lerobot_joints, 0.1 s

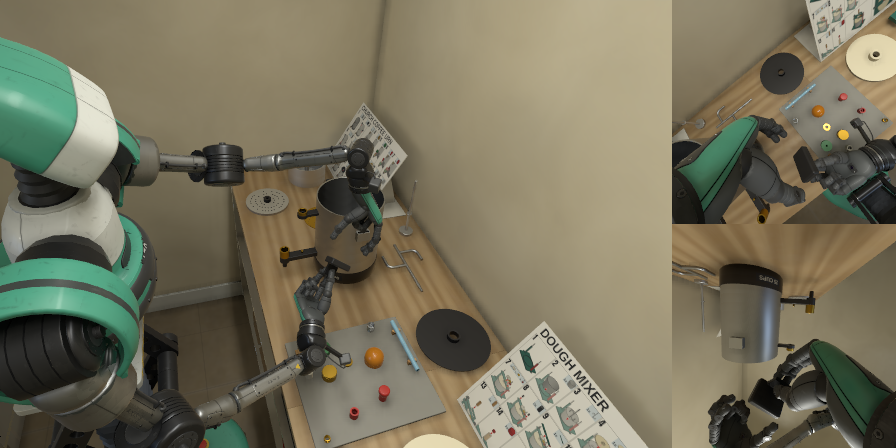R joints 12 0 -27 64 -58 51 -84, 479 116 228, 56 54 63, -19 82 -53, 1, tips 15 38 124, 24 55 126, 6 54 125, -10 43 56, -22 41 51. L joints 62 23 -45 68 60 -99 27, 534 129 311, -56 -11 -82, -83 15 54, 80, tips 15 1 125, 24 -94 125, 6 -94 126, -10 -40 66, -21 -39 60. Torso joints 415. Base. Camera 215 -615 1034, 27 72 -64, 95 -30 6
{"right_j1.pos": 12.4, "right_j2.pos": -0.4, "right_j3.pos": -27.5, "right_j4.pos": 64.5, "right_j5.pos": -57.7, "right_j6.pos": 51.1, "right_j7.pos": -83.8, "right_grip.pos": 1, "right_thumb_x.pos": 15.0, "right_thumb_y.pos": 38.2, "right_thumb_z.pos": 124.1, "right_index_x.pos": 23.7, "right_index_y.pos": 54.6, "right_index_z.pos": 125.5, "right_middle_x.pos": 6.3, "right_middle_y.pos": 54.1, "right_middle_z.pos": 125.1, "right_ring_x.pos": -10.2, "right_ring_y.pos": 42.7, "right_ring_z.pos": 55.6, "right_little_x.pos": -21.9, "right_little_y.pos": 41.4, "right_little_z.pos": 50.8, "left_j1.pos": 61.9, "left_j2.pos": 22.8, "left_j3.pos": -45.1, "left_j4.pos": 68.3, "left_j5.pos": 59.6, "left_j6.pos": -99.2, "left_j7.pos": 27.4, "left_grip.pos": 83, "left_thumb_x.pos": 14.9, "left_thumb_y.pos": 0.7, "left_thumb_z.pos": 124.6, "left_index_x.pos": 24.1, "left_index_y.pos": -93.9, "left_index_z.pos": 125.4, "left_middle_x.pos": 6.0, "left_middle_y.pos": -94.0, "left_middle_z.pos": 125.6, "left_ring_x.pos": -9.8, "left_ring_y.pos": -40.3, "left_ring_z.pos": 66.1, "left_little_x.pos": -21.0, "left_little_y.pos": -39.3, "left_little_z.pos": 59.6, "t1.pos": 415.0, "forward.pos": 0.0, "left.pos": 0.0, "turn_left.pos": 0.0}

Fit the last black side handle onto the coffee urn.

{"right_j1.pos": 13.3, "right_j2.pos": -1.4, "right_j3.pos": -27.0, "right_j4.pos": 62.1, "right_j5.pos": -57.3, "right_j6.pos": 53.1, "right_j7.pos": -87.5, "right_grip.pos": 0, "right_thumb_x.pos": 16.1, "right_thumb_y.pos": 51.8, "right_thumb_z.pos": 119.9, "right_index_x.pos": 22.2, "right_index_y.pos": 48.0, "right_index_z.pos": 123.2, "right_middle_x.pos": 5.6, "right_middle_y.pos": 46.6, "right_middle_z.pos": 121.3, "right_ring_x.pos": -10.6, "right_ring_y.pos": 42.1, "right_ring_z.pos": 56.0, "right_little_x.pos": -21.5, "right_little_y.pos": 41.4, "right_little_z.pos": 50.9, "left_j1.pos": 61.9, "left_j2.pos": 22.8, "left_j3.pos": -45.0, "left_j4.pos": 68.4, "left_j5.pos": 59.6, "left_j6.pos": -99.2, "left_j7.pos": 27.5, "left_grip.pos": 83, "left_thumb_x.pos": 14.9, "left_thumb_y.pos": 0.7, "left_thumb_z.pos": 124.6, "left_index_x.pos": 24.1, "left_index_y.pos": -94.0, "left_index_z.pos": 125.4, "left_middle_x.pos": 5.9, "left_middle_y.pos": -94.2, "left_middle_z.pos": 125.6, "left_ring_x.pos": -9.9, "left_ring_y.pos": -40.4, "left_ring_z.pos": 66.2, "left_little_x.pos": -21.4, "left_little_y.pos": -39.3, "left_little_z.pos": 58.9, "t1.pos": 415.0, "forward.pos": 0.0, "left.pos": 0.0, "turn_left.pos": 0.0}
